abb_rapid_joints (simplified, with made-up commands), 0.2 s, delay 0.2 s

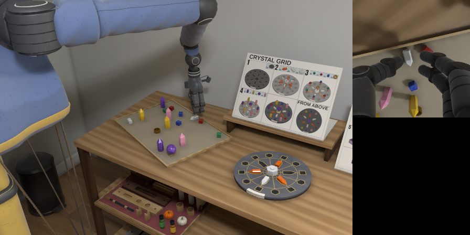R joints 87 16 -123 72 -57 7 -90, 871 -98 73, 0 -1 -100, -51 -86 1, 30, tips 0 -27 177, 15 25 178, -15 25 178. Torso joints 904. Base. Camera -411 -1238 981, 62 62 -48, 68 -73 -7
MoveAbsJ [87.3,15.9,-123.3,72.2,-57.0,6.9,-90.2], v10, fine, tool0;
g_MoveTo 29.5;
Set_thumb [0.0,-26.9,176.6];
Set_index [15.2,25.1,177.8];
Set_middle [-15.2,25.1,178.0];
Set_torso [903.9];
Set_base [0.0,0.0,0.0];

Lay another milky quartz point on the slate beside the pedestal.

MoveAbsJ [84.0,19.2,-115.8,72.6,-62.3,2.0,-60.5], v150, fine, tool0;
g_MoveTo 29.3;
Set_thumb [0.0,-27.0,176.6];
Set_index [15.2,25.2,177.8];
Set_middle [-15.2,25.3,177.9];
